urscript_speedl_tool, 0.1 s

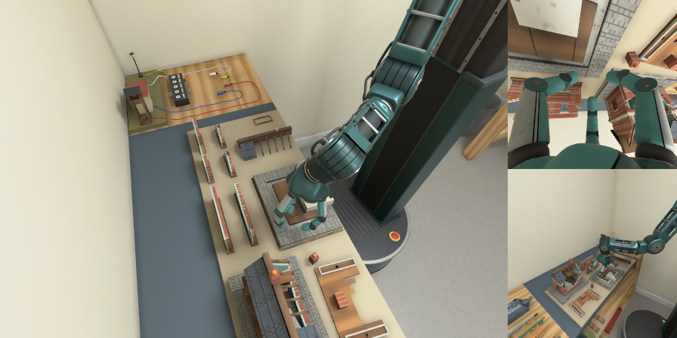R 72 616 310, -25 92 -30, 9 -29 -95, 50, tips 0 -33 152, 29 17 152, -29 16 152. Base. Camera 705, -3 80 60, 100 4 0

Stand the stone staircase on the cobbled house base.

speedl(in_tool([0.035, -0.018, -0.036, 0.13, -0.10, -1.18]), a=5)
rq_move(170)
set_thumb([0.000, 0.000, 0.000])
set_index([0.000, 0.000, 0.000])
set_middle([0.000, 0.000, 0.000])
set_base([0.000, 0.000, 0.00])
